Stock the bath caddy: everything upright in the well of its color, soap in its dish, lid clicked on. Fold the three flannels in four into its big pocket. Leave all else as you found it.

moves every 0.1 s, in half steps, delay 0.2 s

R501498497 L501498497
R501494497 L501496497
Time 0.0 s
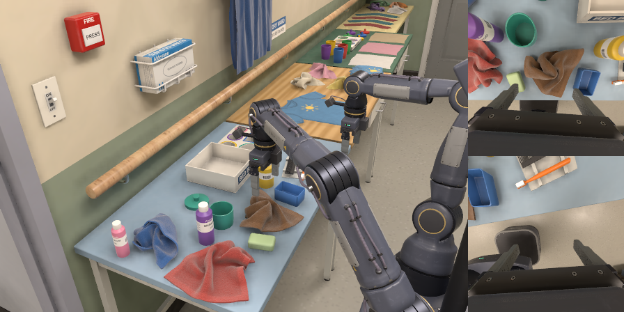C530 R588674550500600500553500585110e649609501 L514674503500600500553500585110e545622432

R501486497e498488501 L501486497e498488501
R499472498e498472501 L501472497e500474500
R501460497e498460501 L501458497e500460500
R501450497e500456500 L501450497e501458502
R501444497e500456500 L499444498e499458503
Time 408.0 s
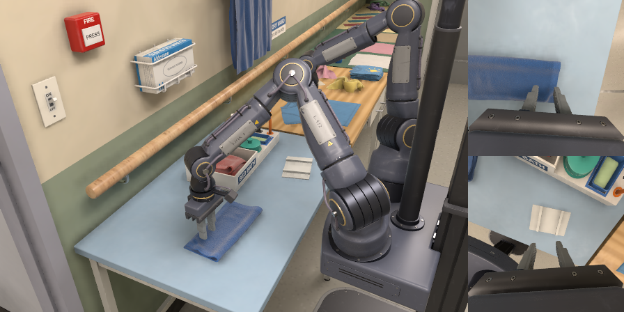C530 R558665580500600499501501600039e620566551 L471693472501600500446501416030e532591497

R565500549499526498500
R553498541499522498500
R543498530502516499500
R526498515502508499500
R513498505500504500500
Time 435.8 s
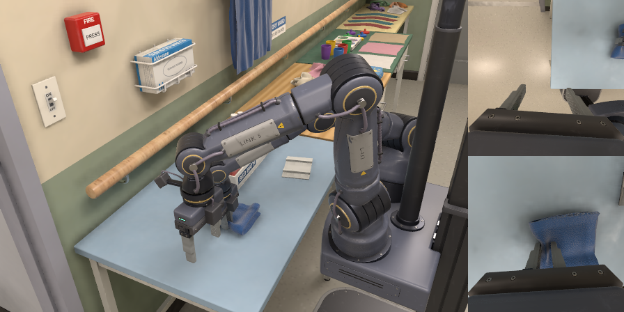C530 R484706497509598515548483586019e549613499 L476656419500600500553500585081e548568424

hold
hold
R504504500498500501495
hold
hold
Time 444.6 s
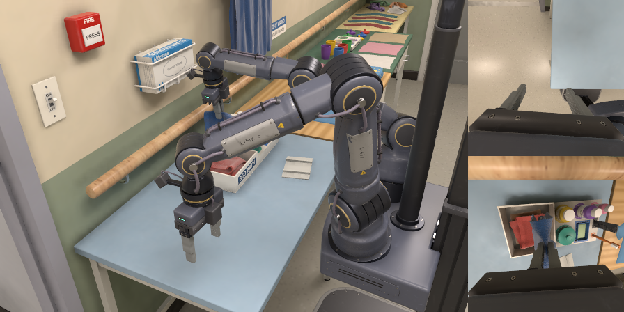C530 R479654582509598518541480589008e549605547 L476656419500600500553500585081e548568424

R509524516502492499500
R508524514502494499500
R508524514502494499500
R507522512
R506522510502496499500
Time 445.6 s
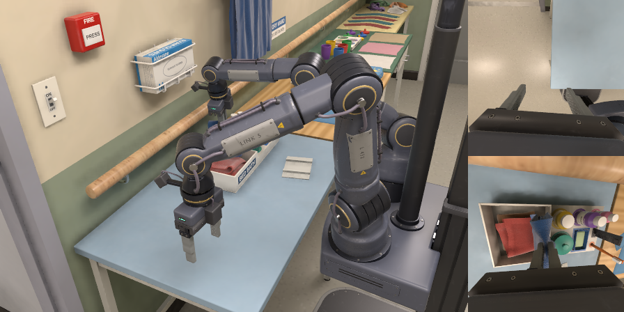C530 R482666588508597521534477591008e550603547 L476656419500600500553500585081e548568424

R498514490504498498500
R496514484504500498500
R492514480
R491514478
R490514476502502499500
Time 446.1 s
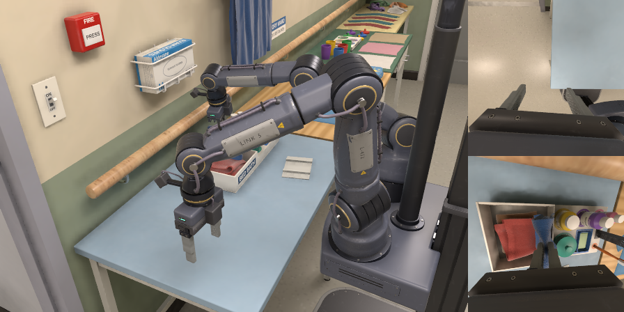C530 R480671586509597523533475591008e548605545 L476656419500600500553500585081e548568424

R491514473
R491516473500502500500
R489518474496502502500
R489520474
R490520476496502502500
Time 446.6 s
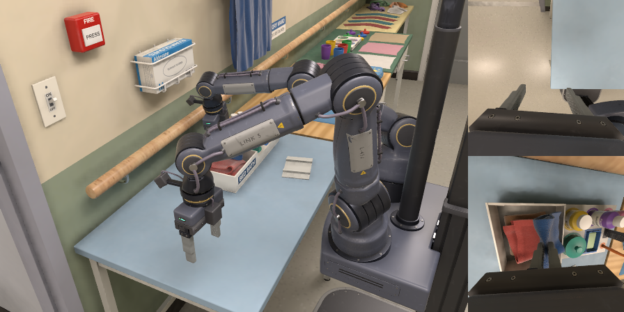C530 R477675579509597523535475590008e546608542 L476656419500600500553500585081e548568424

R489520474494502502500
R491520478494504502500
R493522477493504505500e492512490
R493522477492504506500
R494520479491502504500
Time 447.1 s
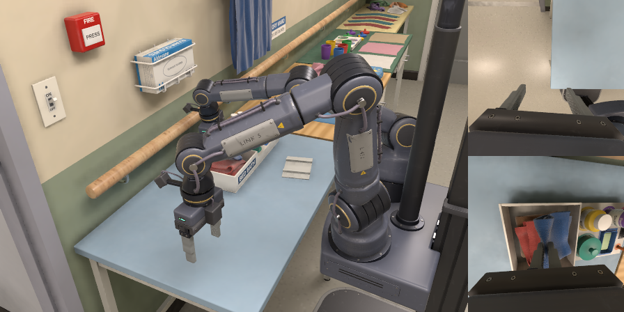C530 R474681573508598519538479590008e544612540 L476656419500600500553500585081e548568424

R492522481489502505500
R492524481489504505500
R493522483490504506500
R496522484490504506500
R497520486490502506500
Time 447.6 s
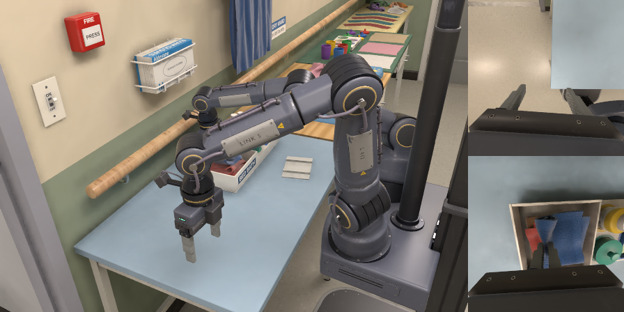C530 R471687567505599511541488590008e543614541 L476656419500600500553500585081e548568424

R497520488489502505500
R496516491489502505500
R499514492
R500512494494502502500
R500508496
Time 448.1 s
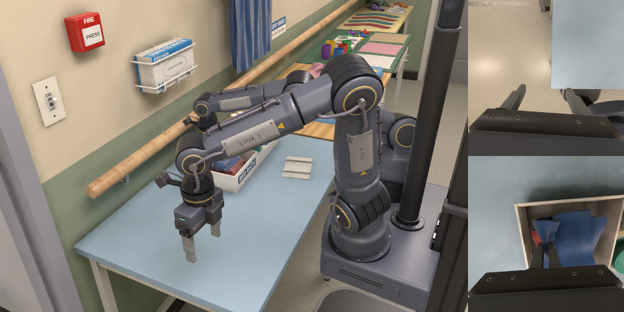C530 R470692564501600502543497590008e543615542 L476656419500600500553500585081e548568424

R501504497496500502500
hold
hold
hold
hold
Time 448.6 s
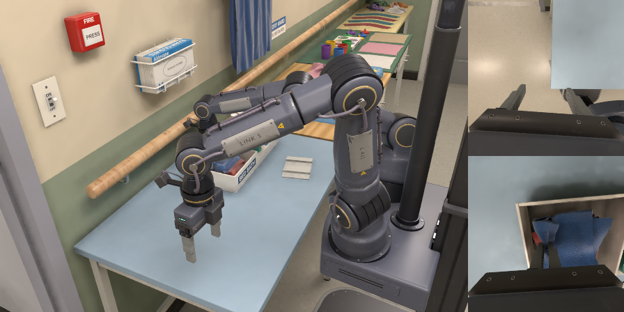C530 R469694563501600501544499590008e542615543 L476656419500600500553500585081e548568424

R503500501499500503514
hold
hold
hold
hold
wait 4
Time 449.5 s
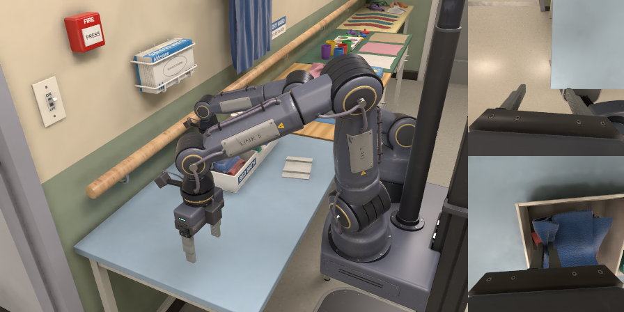C530 R470694563500600501544499590014e543615543 L476656419500600500553500585081e548568424

R503498501
hold
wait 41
R503496501
R503490501
R503482501
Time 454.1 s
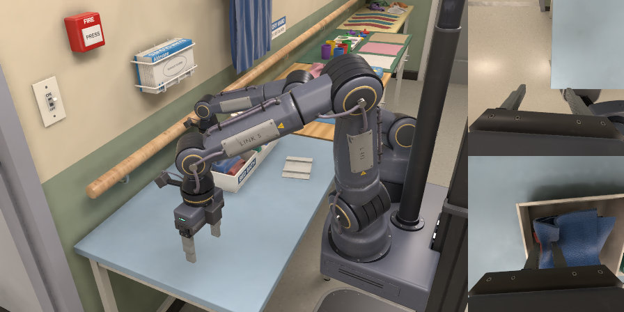C530 R469694563500600500544500590022e543615543 L476656419500600500553500585081e548568424

R503476501499500498500
R504470500
R504466500
R506454500
R510448498502500499503
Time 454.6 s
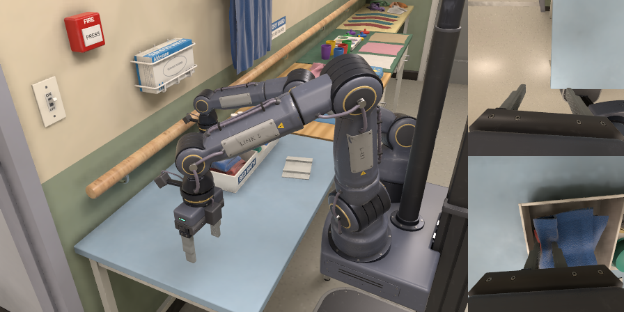C530 R470688563501600500544500590022e544613543 L475656419500600500553500585081e548568424

R516440498
R518434497
R519434499
R517440499
R514454498
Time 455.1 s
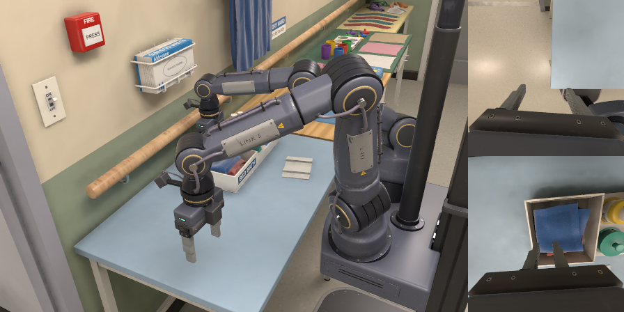C530 R473672563501600501544499590025e548605542 L476656419500600500553500585081e548568424

R512464497
R508480499
R504490500
hold
hold
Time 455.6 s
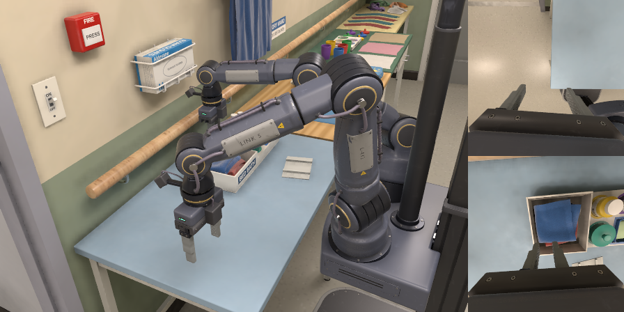C530 R475665563501600501544499590025e550601542 L476656419500600500553500585081e548568424

hold
R507504501498500501504
R514510503498500501513
R525518507
R532526509501500502525
R539534512
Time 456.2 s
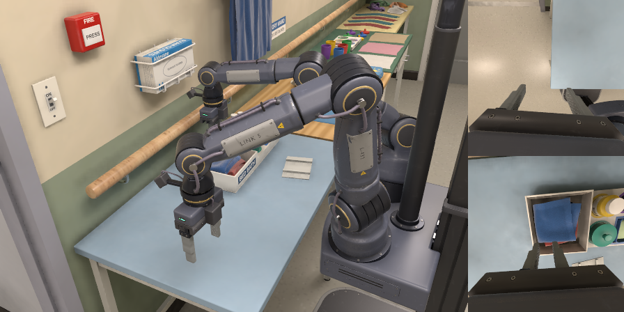C530 R477667563501600500544500590032e552599542 L476656419500600500553500585081e548568424

R542538513500502500512
R540540514
R532538511498500501504
R525534507
R518534506
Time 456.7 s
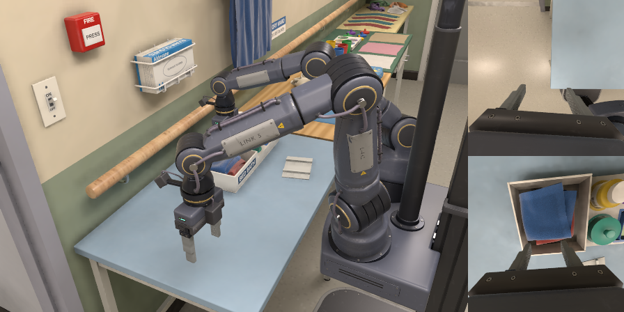C530 R486677566500600500544500590062e556593543 L476656419500600500553500585081e548568424

R510534503
R503534501e489512494
R503532501
R502530499
R503530501
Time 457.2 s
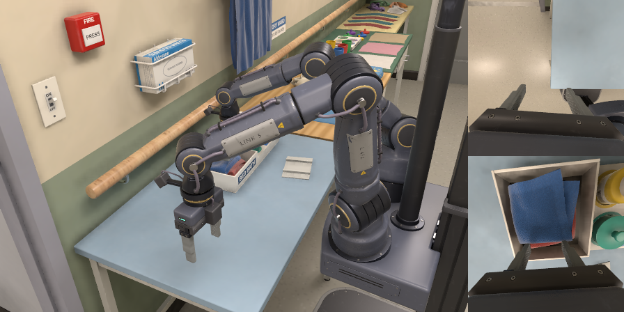C530 R488686567500600499544500590062e555595543 L476656419500600500553500585081e548568424

R503528501
R503524501
R502522499
R502518499
R503516501
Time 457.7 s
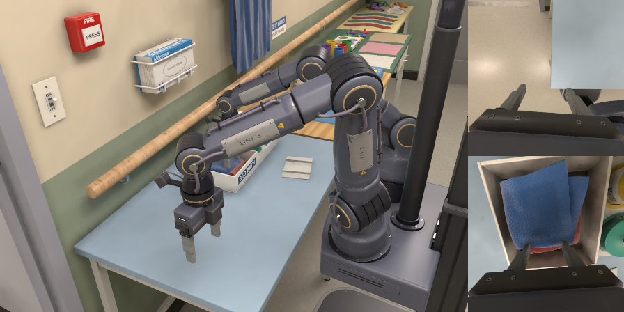C530 R488693567500600499544500590062e553597543 L476656419500600500553500585081e548568424

R503516501
R503516501
R503514501
R503512501
R503510501
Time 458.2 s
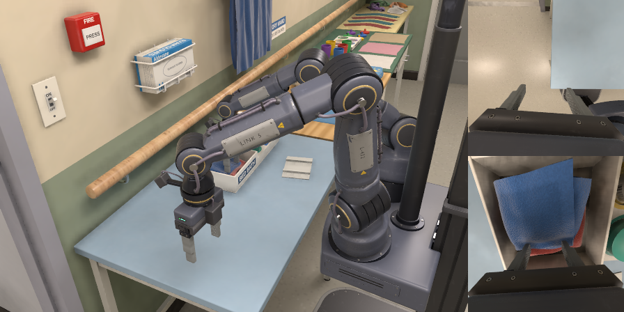C530 R488697567500600499544500590062e552599544 L476656419500600500553500585081e548568424

hold
R504508500
hold
hold
hold
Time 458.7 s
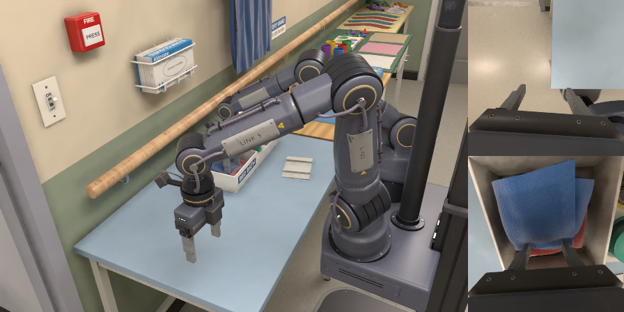C530 R488698566500600500544500590062e552599544 L476656419500600500553500585081e548568424

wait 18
R503502501
R503498501
R504490500
R504482500
R503474501
R503468501
R503466501500500500497
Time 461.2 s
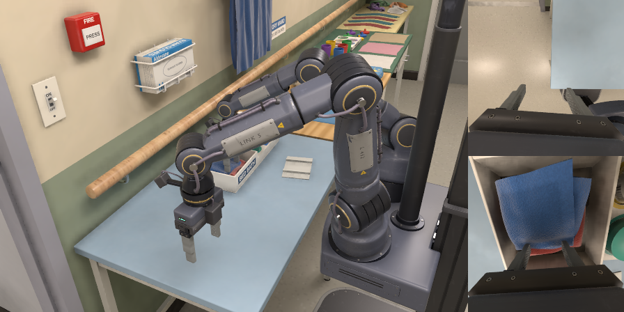C530 R488695567500600500544500590062e553598543 L476656419500600500553500585081e548568424

R503464501500500500509
R503464501500500500490
R500462500
R497460497
R492456497500500500509
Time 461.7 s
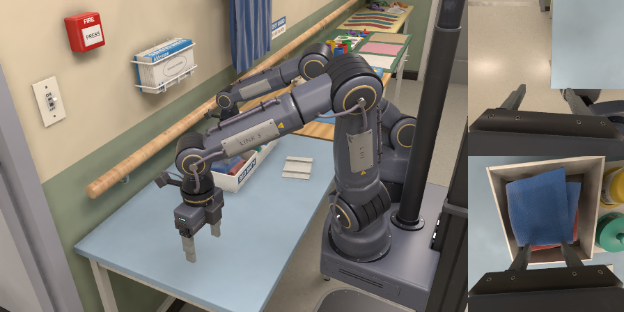C530 R488686567500600500544500590060e555594543 L476656419500600500553500585081e548568424

R487452495
R484448493
R486454493
R489462494
R492476497
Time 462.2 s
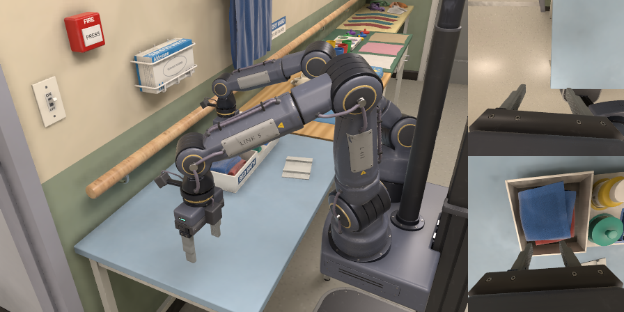C530 R484674565500600500544500590062e556593542 L476656419500600500553500585081e548568424

R496486500
hold
R502498499
hold
hold
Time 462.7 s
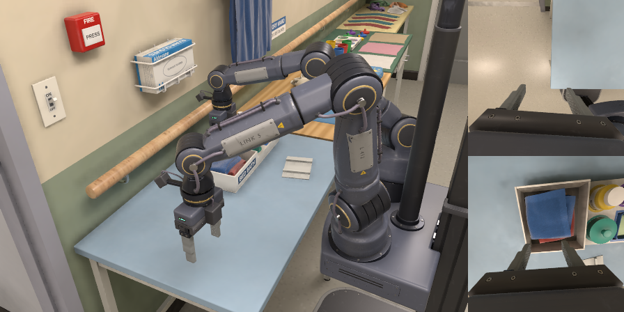C530 R483670565500600500544500590062e556594542 L476656419500600500553500585081e548568424

R503502503501500502503
R502504506501500502510
R501506508
R500512511500500500521
R499516513
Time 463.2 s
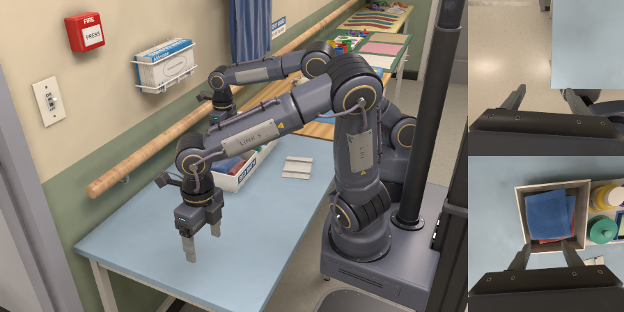C530 R483671565500600500544500590063e556594543 L476656419500600500553500585081e548568424

R499518513500500500511
R499518513
R500518515500500500509
R498518516
R499520513501500502506
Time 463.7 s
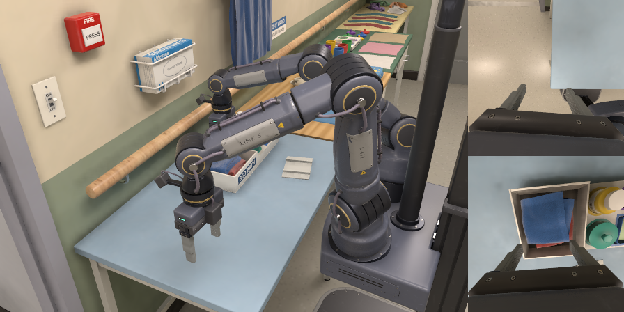C530 R482675568500600500544500590101e554597545 L476656419500600500553500585081e548568424

R500524511
R501528508
R500532506
R502534504
R503536501
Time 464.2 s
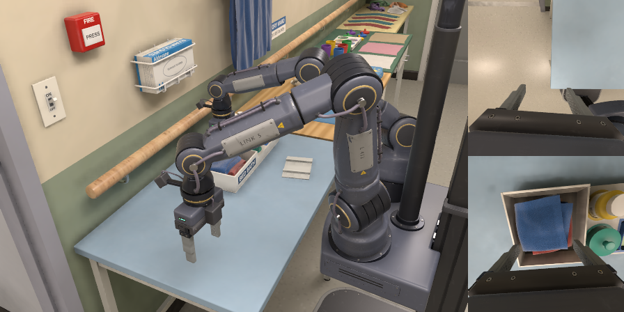C530 R481682571500600500544500590109e552600546 L476656419500600500553500585081e548568424

R503536501
R503534501e488518496
R503532501
R502528499
R502524499
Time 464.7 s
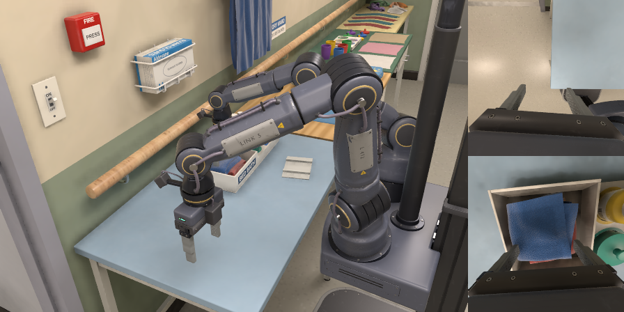C530 R481691572500600500544500590109e549604546 L476656419500600500553500585081e548568424

R503520501
R503516501
R503516501
R502516499
R503514501
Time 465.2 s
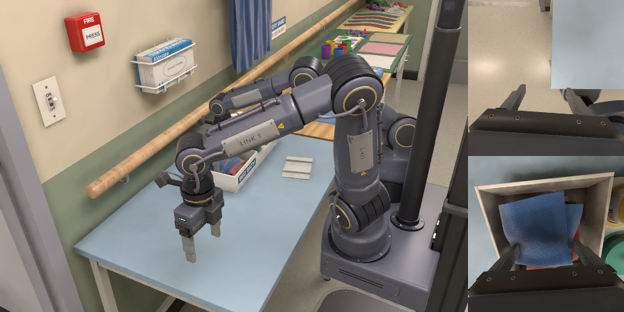C530 R481697571499600500544500590109e548606546 L476656419500600500553500585081e548568424

R503514501
R503512501
R504508500
R505506502
hold
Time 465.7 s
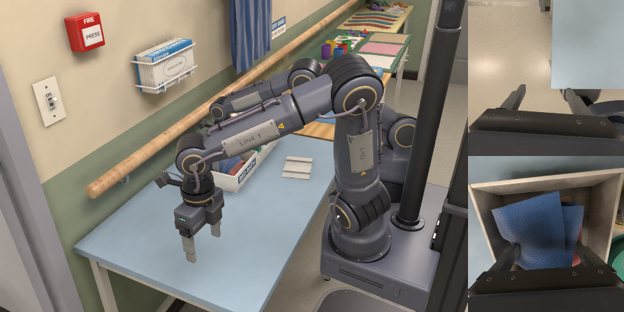C530 R480700571499600500544501590109e547607547 L476656419500600500553500585081e548568424

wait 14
R505500502
R505496502
R505486502
R503478503
R503468501
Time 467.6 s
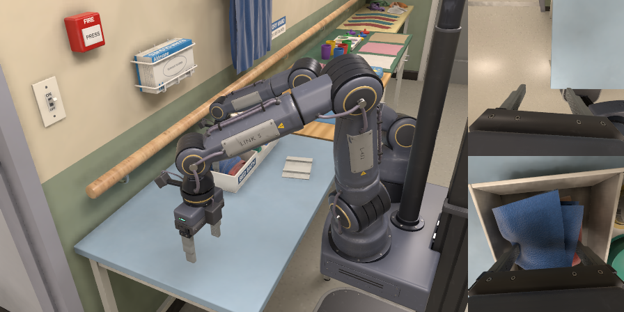C530 R481699571499600500544501590109e548606547 L476656419500600500553500585081e548568424

R503462501
R503460501
R503460501
R501460502
R501460502
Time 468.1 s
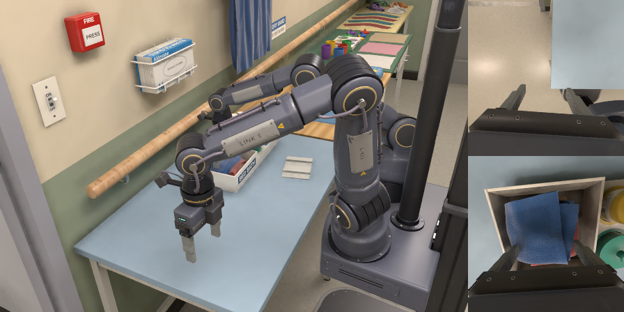C530 R481690571499600500544500590109e550603546 L476656419500600500553500585081e548568424

R493464505
R485466511
R476472516
R469472519
R466476518
